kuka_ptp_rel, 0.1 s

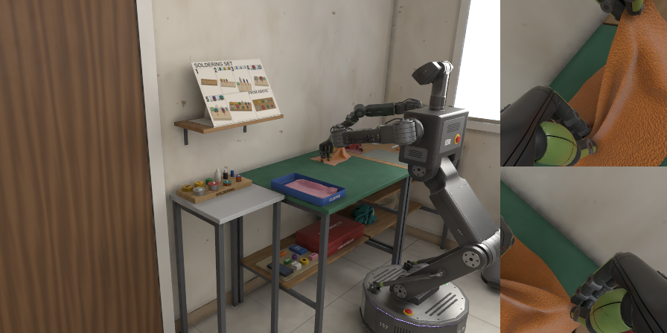R joints 92 29 -98 68 -108 53 -143, 669 -156 98, -1 -1 -100, 99 17 -1, 0, tips 15 37 125, 22 51 126, 4 51 127, -13 47 122, -28 49 110. L joints 76 9 -86 62 47 -57 50, 643 -14 18, 3 1 -100, -97 23 -3, 0, tips 15 -37 126, 20 -52 126, 4 -52 127, -13 -47 122, -28 -49 109. Torso joints 361. Base. Camera -854 1781 711, 74 -59 -31, -62 -78 0

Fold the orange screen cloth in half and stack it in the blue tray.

R: PTP_REL {A1 0.38, A2 -0.04, A3 -0.19, A4 0.45, A5 -0.78, A6 0.86, A7 2.25}
L: PTP_REL {A1 0.36, A2 0.32, A3 0.25, A4 0.43, A5 0.54, A6 -0.16, A7 -0.78}
